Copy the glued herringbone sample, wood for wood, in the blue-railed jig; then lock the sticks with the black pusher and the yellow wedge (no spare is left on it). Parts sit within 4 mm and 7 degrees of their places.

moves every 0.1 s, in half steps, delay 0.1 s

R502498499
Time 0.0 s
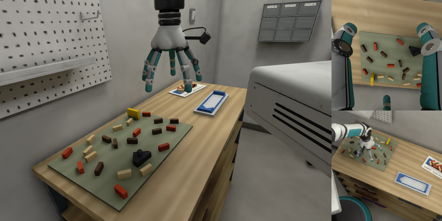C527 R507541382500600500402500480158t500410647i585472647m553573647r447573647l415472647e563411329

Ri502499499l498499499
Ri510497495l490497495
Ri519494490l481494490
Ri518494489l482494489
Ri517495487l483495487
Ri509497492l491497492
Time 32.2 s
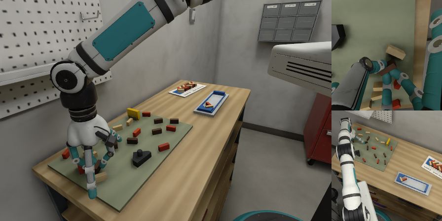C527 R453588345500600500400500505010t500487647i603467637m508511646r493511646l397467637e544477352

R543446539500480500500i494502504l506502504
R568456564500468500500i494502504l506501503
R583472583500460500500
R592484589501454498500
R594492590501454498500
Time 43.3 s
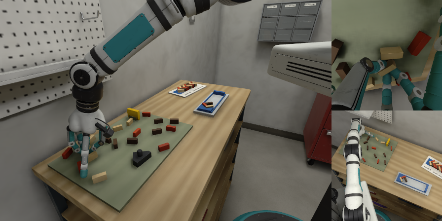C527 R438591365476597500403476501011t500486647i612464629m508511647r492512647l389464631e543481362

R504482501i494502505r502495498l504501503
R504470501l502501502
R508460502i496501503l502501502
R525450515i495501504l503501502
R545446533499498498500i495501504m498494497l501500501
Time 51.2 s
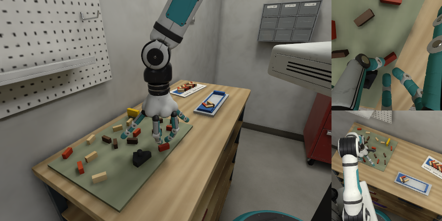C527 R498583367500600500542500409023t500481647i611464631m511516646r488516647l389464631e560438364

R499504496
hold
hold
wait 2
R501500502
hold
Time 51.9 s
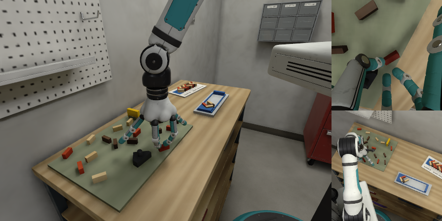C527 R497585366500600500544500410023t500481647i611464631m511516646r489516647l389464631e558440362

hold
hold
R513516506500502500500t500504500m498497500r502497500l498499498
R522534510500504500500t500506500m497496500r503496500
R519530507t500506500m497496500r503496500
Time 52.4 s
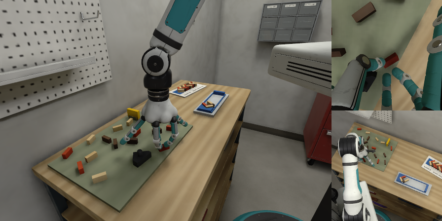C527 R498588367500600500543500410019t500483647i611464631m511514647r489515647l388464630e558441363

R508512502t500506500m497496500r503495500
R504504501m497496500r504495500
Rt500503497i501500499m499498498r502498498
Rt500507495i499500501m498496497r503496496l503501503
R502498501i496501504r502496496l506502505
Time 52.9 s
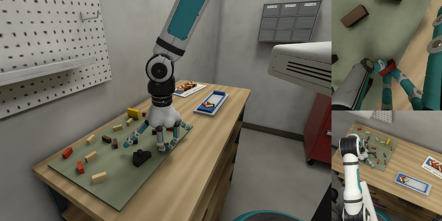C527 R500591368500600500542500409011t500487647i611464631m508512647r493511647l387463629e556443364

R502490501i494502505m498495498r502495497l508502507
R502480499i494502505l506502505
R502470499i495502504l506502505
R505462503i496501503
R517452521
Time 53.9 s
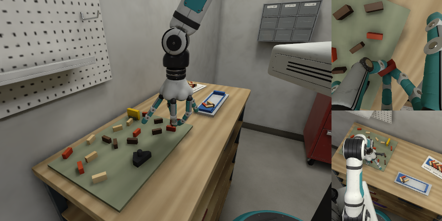C527 R512576385499600500539500408010t500487647i600468640m507511647r492511647l398467639e568430371

R576496603500508500500i497501501
R578498604500506500500i497501502r501495498
R578498604501506498500i496501502
R576498601502506499500
R576500601502506499500
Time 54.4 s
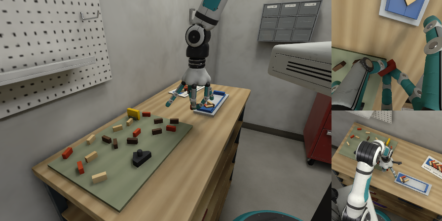C527 R533576413500600499533499406010t500487647i595469642m507511646r492511647l398467639e578426387

R576500601502506499500
R576502601500508500500
R574504601500508500500
R570510594502506499500
R560516583502504499500
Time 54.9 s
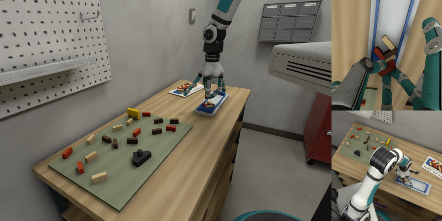C527 R553577441499600499526499404010t500487647i594470643m507511646r492511647l398467639e588426402

R544524560502504499500m500495498r501494497
R530528535
R514518516
R505504503
hold
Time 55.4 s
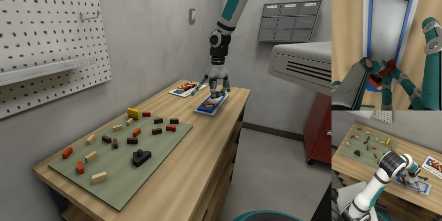C527 R561583453500600500524500403010t500487647i594470643m508511646r492511646l398467639e592432412

hold
hold
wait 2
R501498496m500495498r500494498
hold
hold
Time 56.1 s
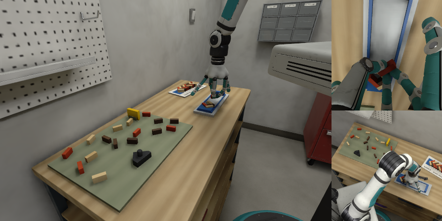C527 R561583453500600500524500403010t500487647i594470643m508511646r492511647l398467639e591432412

hold
R502516499499498502500
R502532499499496502500
R499532496
R496520493
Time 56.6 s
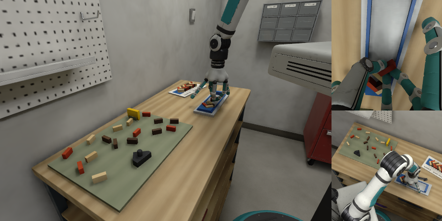C527 R561587453500600500526500403010t500487647i594470643m508511646r492511647l398467639e590434414

R491508489
R487502486
R485500486
R485498488
R486498490
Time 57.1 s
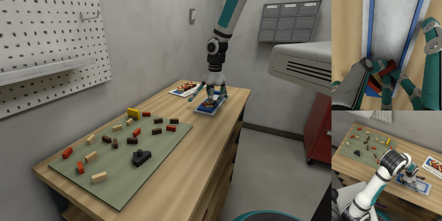C527 R557590450500600500526500403010t500487647i594470643m508511646r492511647l398467639e587436414

R489498493
hold
hold
hold
R501500498t500503499m500497500r500497499
Rt500499500m500499500r501500500
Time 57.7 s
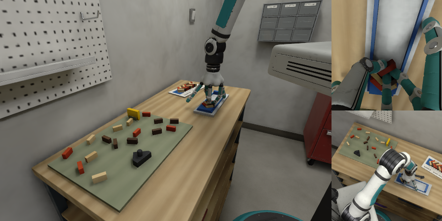C527 R555590449500600500526500403010t500487647i594470643m508511646r492511647l398467639e586436413

Rm500501500r499501500
R502500499m501501499
Rt500500499m501501499r498501500
Rt500499500m501502500r498502501
R506498500t500496499m503504500r495505500
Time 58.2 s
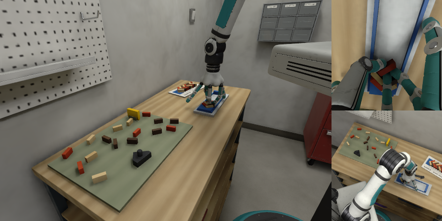C527 R555590449500600500526500403012t500485647i594470643m509512646r493511646l398467639e586437413

R508494502t500495499m502503500
R510480503t500497500r495506501
R505464497r496505501
R482454481500504500500i507498496r500501501l496499497
R456454463500508500500i512496492m500500501r501499500l494498495
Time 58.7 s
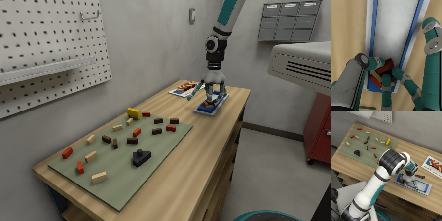C527 R556586449500600500526500403023t500480647i594470643m511515646r487517646l398467639e588434411

R429466441501512498500i514495490l492497493
R412480426500516500500i511496492r501499500l493498494
R403490422500518500500i508498494l493498494
R403494422500518500500i504499496l494498494
R404500420499518502500l496499496
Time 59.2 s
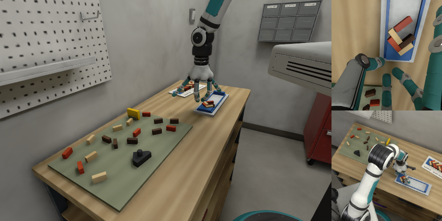C527 R536578434500600500514500401022t500480647i611464631m511515647r488516647l391465633e580430399

R405504421499518502500i502499498
R412510426498516501500
R422516437499514502500l498499498
R446524454499510502500i501500499
R467528470499506502500
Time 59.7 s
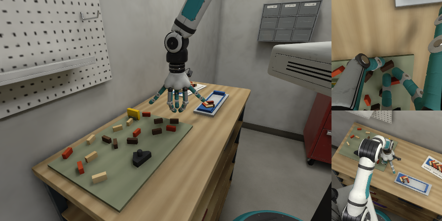C527 R511581414501600500498500400022t500480647i613463629m511515647r489516647l390464632e567437388

R485518486l496499496
hold
hold
hold
hold
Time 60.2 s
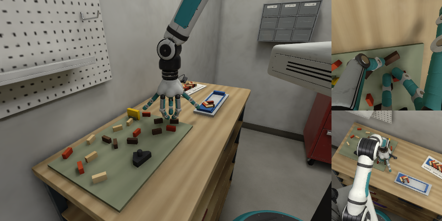C527 R507585410500600500496500400022t500480647i612464630m511515647r489516647l390464632e563440387

hold
R515516500500502500500t500504500m498497500r502497500l497499497
R525534499500504500500t500506500m497496500r503496500
R521530498t500506500m497495500r503495500
R509512498t500506500m496495500r504495500
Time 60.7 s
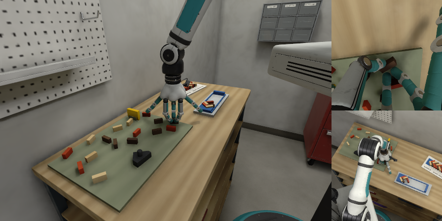C527 R510590410500600500494500400015t500485647i612464630m509512647r490513647l389464631e563442388

Rt500502499m496495499r504495499
R502500499t500504498m498497498r502497498l498499498
Rt500507495i496501504m498495496r502496496l501500501
R502498499i494502505l504501503
R502490499t500508496i494502505m497495497r502495497l506502505
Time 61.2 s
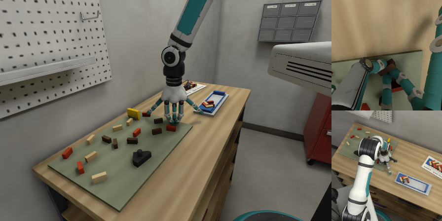C527 R510591410500600500494500400010t500487647i611464631m507510647r493511647l390464632e562443388

R502482499t500507497i494502505r502495498l505502504
R502470499i494502505m498494497l506502505
R506460502500502500500i494502505l506502504
R522450518500516500500
R542446543500532500500i499500500l502500501
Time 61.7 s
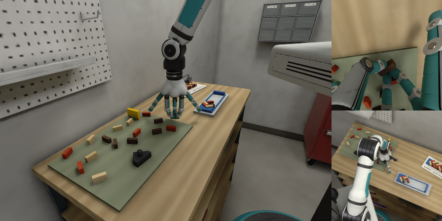C527 R511584411500600500492500400010t500487647i602467639m507510647r493511647l400467639e565439387

R569456568500550500500l503501502
R587472586500564500500
R595486592500572500500
R595494594500572500500
R595500594501572498500
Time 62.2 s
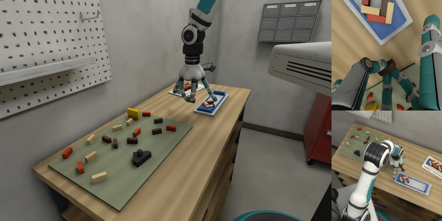C527 R531576432499600500441499419010t500487647i597468642m507510647r493511647l403468641e578430396

R595504592501570498500
R589510586501566498500
R579516575501560498500m499494497r501494497l501500500
R560524556501544498500
R538528535502528501500l501500501
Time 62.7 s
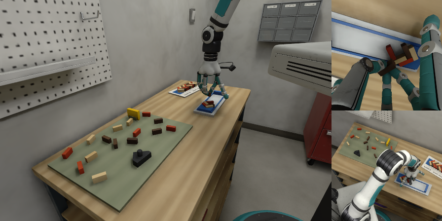C527 R554579455500600499405500468010t500487647i597468642m507510647r492511647l404469642e589431410

R517520515502512501500t500508496r501495498l502501501
hold
Rl500501500
Rl501500500
R502500499
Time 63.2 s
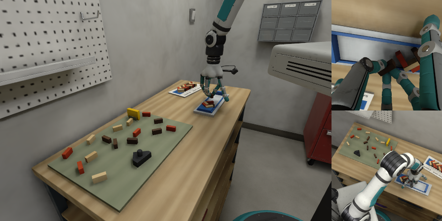C527 R557583458500600500403500476010t500487647i597468642m507510647r492511647l406470643e590434414

R502512499
R503526497500502500500
R502526494
R498520491
R498510485
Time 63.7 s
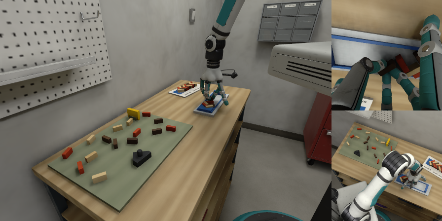C527 R557588457500600500403500476010t500487647i597468642m507510647r492511647l407470643e589437416

R498502477
R500498475
R499498479m500494498r500495498
R501498482
R504498485
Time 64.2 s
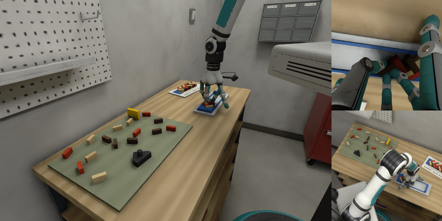C527 R556589452500600500403500476010t500487647i597468642m508510647r492511647l407470643e587437414

hold
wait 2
R501500498t500504498i503499498m500497499r500497499
Rt500501500i501500500m500499500r500499500
R502500499t500499500m500501500r500501500
Rm501501500r499501500
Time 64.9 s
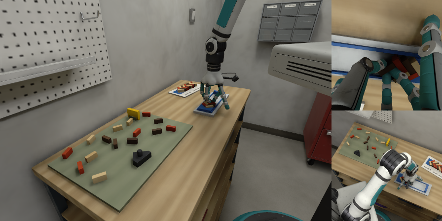C527 R556589451500600500403500476011t500486648i597468642m508511647r492511647l407470643e587436413

Rt500499499
R502498501m502501500r499501500l499500499
R501496502t500495500i503499498m503504500r497504500l496499498
R503492505t500496500i509497494l490497494
R502478507m502503500l489496493
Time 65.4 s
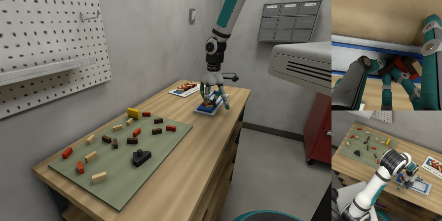C527 R557589451500600500403500476016t500483647i598468641m509513647r491513647l406469642e587437414

R497464503i506498495r499501500l489496492
R480458482500498500500i504499497l491497493
R457458459501496502500i504499497m500500499l493498494
R432468438501494504500l495499496
R417480426501494504500i504499496
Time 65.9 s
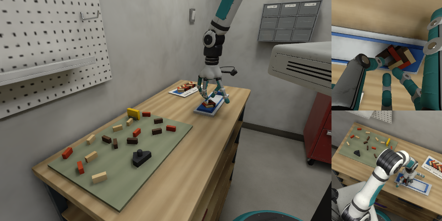C527 R552581448499600500403499475022t500480647i606466636m511515647r489515647l391464632e587431408

R410490420501492504500i504498496l498499498
R408496417499492504500
R408498417498494506500i503499498
R410498418500494506500
R410496418500492506500i504499496
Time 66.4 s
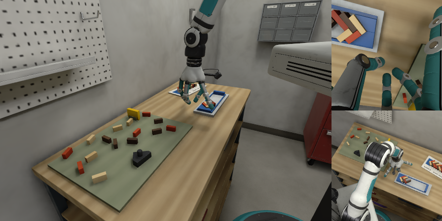C527 R527578427496600501405496469022t500480647i608465633m511515646r489515647l388463629e577431395

R408498417498492506500i504499496
R408498417498494506500
R410498418500494506500
R410498418500492506500
R408498419500492506500
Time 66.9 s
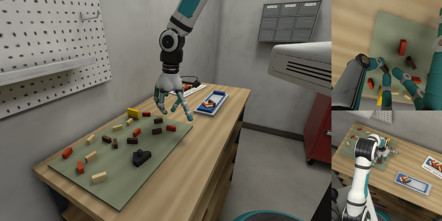C527 R502578405491600501407492463022t500480647i613464629m511515646r489515647l387463629e566435383

R410498420498492506500
R410498418498492506500
R408498417500494506500
R408498417500494506500
R410496420498494506500
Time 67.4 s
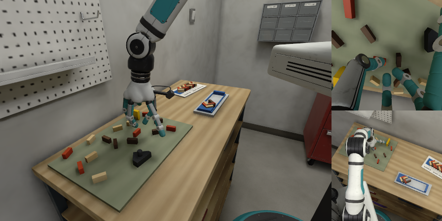C527 R476578383487599501411489457022t500480647i613464629m511515646r489515647l387463629e556445371

R410498420498492506500
R410500420498492506500
R412504420500494506500
R418510426500494506500
R428518435499494504500
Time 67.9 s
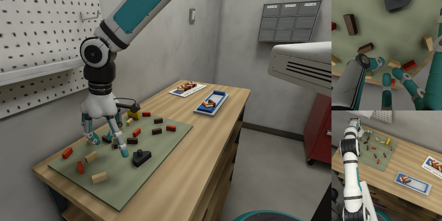C527 R450579361483599499414485451022t500480647i613464629m511515646r489515647l387463629e547462360

R450524455499496504500
R472526474499498504500
R489516487
hold
hold
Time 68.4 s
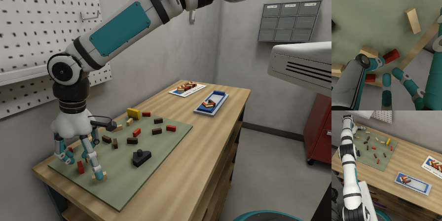C527 R438585349482598499416483448022t500480647i613464629m511515646r489515647l387463629e543481355

R501496502
hold
hold
hold
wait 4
R510518492t500505499m498498500r502496499
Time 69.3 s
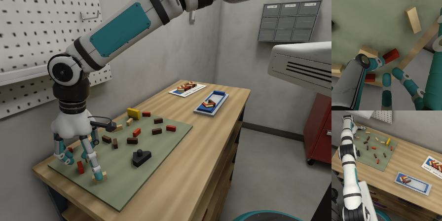C527 R438585350481598498416483448022t500480647i613464629m511515646r489515647l387463629e543481355

R515536483500502500500t500506499m498497500r503495499
R514532485t500506500m498496500r503496500
R508514494t500505500m497496500r503496500
Rt500499500m497496500r500501500
Rt500503498i499500501m499498499r501498498l501501501
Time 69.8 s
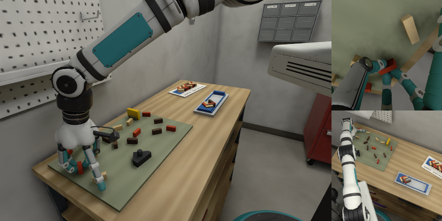C527 R439591347481598499416483449013t500486647i613464629m509512647r492512647l387463629e543483353

Rt500506496i496501504m499496497r503495497l503501503
Ri494502505r503496498l505502504
R502490501t500506497i494502505r502496498l506502505
R502482501i494502505l506502505
R504470501i494502505l505502504
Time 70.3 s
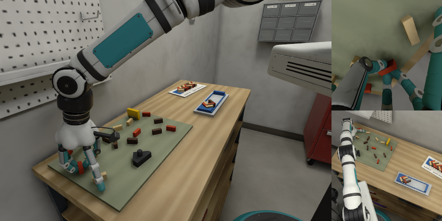C527 R440591347481598499416483449011t500487646i607465634m508511646r493511646l392465633e543483353

R507462504i494502504l506502504
R522448518500494500500i494502504l506502504
R546446537501486498500i495502503r501496498l505502503
R570454563501480498500i494502503l504501503
R591472578501474496500i495501503l504501503
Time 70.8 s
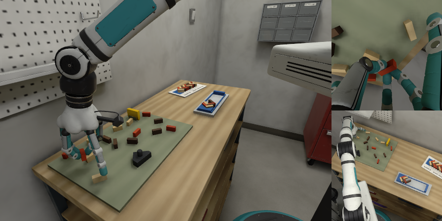C527 R444580351481598498418483445011t500487646i599468640m508511646r493511646l400468639e545468356

R599484587502472494500
R599492587502470494500i498501501l504501503
R599496587502470494500
R599498587502472494500
R599498587502472494500
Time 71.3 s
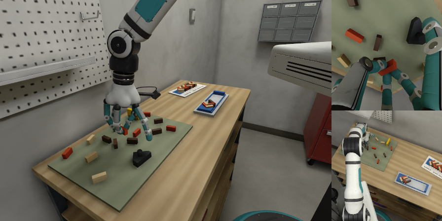C527 R470576374486599494435486425011t500487646i593470643m508511646r493511646l405469643e555446368

R599498587502470494500
R599498587503470497500
R599500587503472497500
R599500585503472495500r500495498l499500499
R599498585503470495500
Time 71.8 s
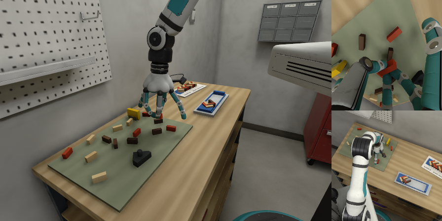C527 R496576397490599493457489410011t500487646i593470643m508511646r493511646l406469643e565436381

R599498585503470495500
R599498585503472495500m500496498l501500500
R597498584505472497500
R597498584505470497500
R599498585505470497500
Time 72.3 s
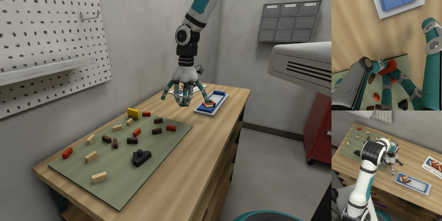C527 R523576421496600494482493402010t500487646i593470643m508511646r492511646l407469643e576430394

R599498585505472497500
R599500585505472497500
R598504582505470497500
R591510578505472497500
R581516569505476497500
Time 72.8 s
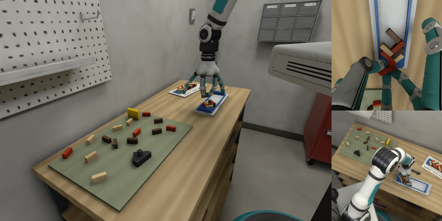C527 R550577444499600496510496401010t500487646i593470643m508511646r492511646l407469643e588429406

R559524549505484497500
R537528531504490499500
R517518513
hold
hold
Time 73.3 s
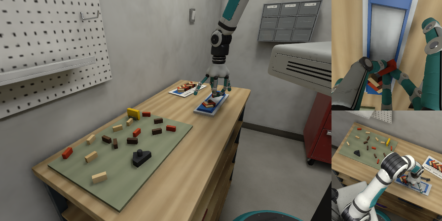C527 R563583457500600499524499403010t500487646i593470643m508511646r492511646l407469643e593433414

Rm501496499
hold
hold
hold
R501500498
hold
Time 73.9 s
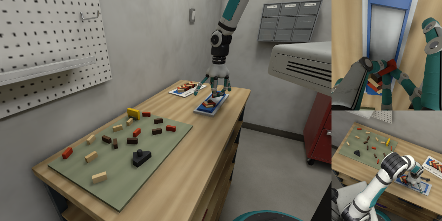C527 R563583456500600499523499403011t500487646i593470643m508511646r492511646l407469643e593433414

hold
hold
R502512499502496501500
R503526497502492501500
R500528494
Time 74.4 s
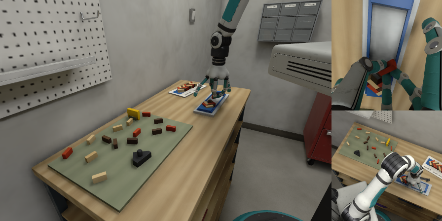C527 R563585456500600500525500403011t500487646i593470643m508511646r492511646l407469643e592433415

R498520493
R499512496
R501506496
hold
hold
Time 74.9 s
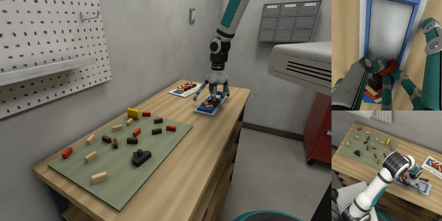C527 R562590455500600500527500404011t500487646i593470643m508511646r492510646l407469643e590437416

R496496493
R487496488
R483498487
R485498488
R486498490
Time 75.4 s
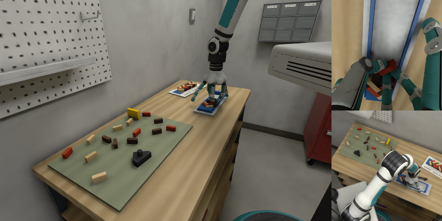C527 R559589453500600500527500404011t500487646i593470643m508511646r492510646l407469643e589437415

R489498493r500496499
hold
hold
hold
Rt500503498m500498499r500498499
R501500498t500499500m500499500r500500499
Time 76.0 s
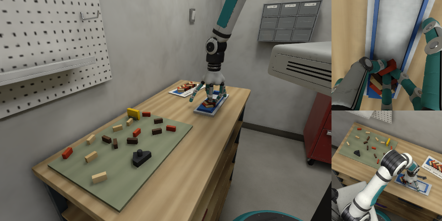C527 R557589452500600500527500404011t500487646i593470643m509511646r493511646l407469643e587437414

Rm500501500r500501500
Rm501501500r499501500
Rt500500499m501501500
R504498499t500499500m501502500r498502501
R506498502t500497500m502503500r496504501
